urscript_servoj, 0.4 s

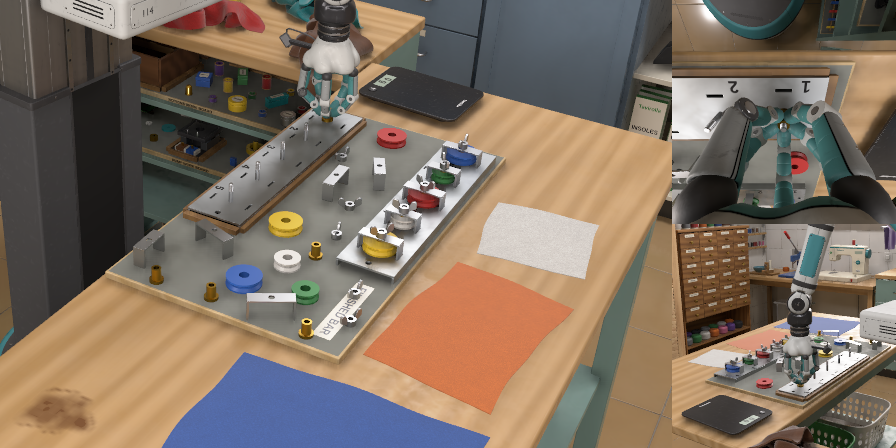R joints -34 34 130 0 16 -9, 374 217 53, 0 0 -100, 72 69 0, 10, tips 0 -14 143, 12 -4 143, 7 10 143, -7 10 143, -12 -4 143. Torso joints 806. Camera 1429 -1388 997, -45 72 -53, 82 57 7
servoj([-0.6020, 0.5960, 2.2638, 0.0048, 0.2802, -0.1647])
rq_move(238)
set_thumb([0.000, -0.014, 0.143])
set_index([0.012, -0.004, 0.143])
set_middle([0.007, 0.010, 0.143])
set_ring([-0.007, 0.010, 0.143])
set_little([-0.012, -0.004, 0.143])
set_torso([0.806])

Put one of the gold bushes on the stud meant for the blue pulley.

servoj([-0.6002, 0.6017, 2.2642, 0.0052, 0.2743, -0.1667])
rq_move(240)
set_thumb([0.000, -0.013, 0.143])
set_index([0.011, -0.004, 0.143])
set_middle([0.007, 0.009, 0.143])
set_ring([-0.007, 0.009, 0.143])
set_little([-0.011, -0.004, 0.143])
